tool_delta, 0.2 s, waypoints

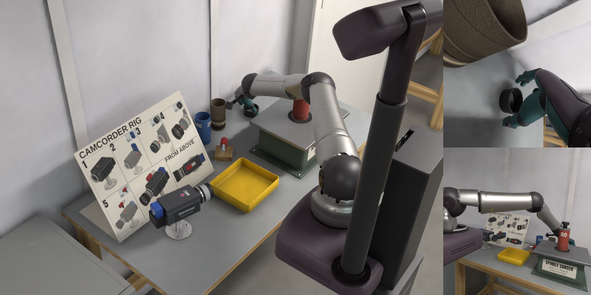R 112 1269 1750, 36 91 22, -53 0 85, 83, tips 15 -1 125, 23 97 126, 6 97 126, -10 40 66, -21 39 59. Camera 1298, 0 64 77, 100 0 0

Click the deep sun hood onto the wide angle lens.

R501500507501500500498t500502500i501500500m500499500r500500500l500500499
